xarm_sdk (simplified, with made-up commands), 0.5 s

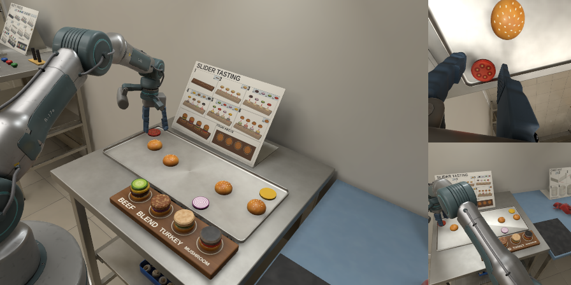R 721 -119 41, -6 9 -99, -45 89 11, 61. Base. Camera -321 -434 648, 85 4 -52, 8 -99 6
arm.set_servo_cartesian([720.7, -118.8, 40.9, 173.9, -0.7, -153.1])
arm.set_gripper_position(573)
base.move(0.0, 0.0, 0.0)

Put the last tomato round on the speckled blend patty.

arm.set_servo_cartesian([720.3, -119.8, 17.5, 174.2, -0.6, -153.0])
arm.set_gripper_position(394)
base.move(0.2, 0.1, 0.0)
